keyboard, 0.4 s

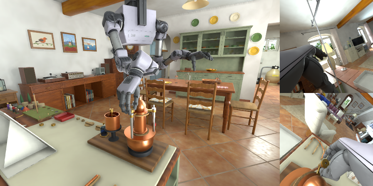R -38 204 531, 0 100 1, -54 1 -84, 30, tips 15 24 124, 23 70 126, 5 69 126, -11 40 65, -27 38 58. L 406 41 923, 9 71 -70, -47 65 60, 96, tips 15 12 123, 26 -105 124, 5 -106 125, -16 -106 122, -40 -102 103. Base. Camera 467, 0 25 97, 100 1 0

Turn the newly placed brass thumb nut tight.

R> w1 q51 x1 little 0 0 1
